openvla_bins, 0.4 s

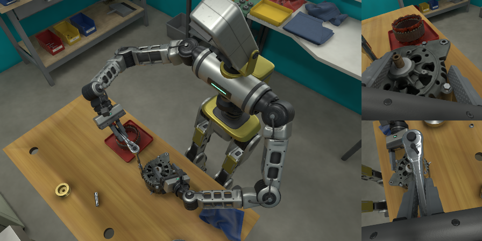R -229 64 1005, 46 83 32, -74 56 -38, 13. L -71 215 1139, -53 -46 72, 83 -10 55, 88. Base. Camera 1176, 0 -58 -82

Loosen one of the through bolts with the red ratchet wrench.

139 120 130 129 151 163 0 128 128 128 128 128 128 113 128 128 128
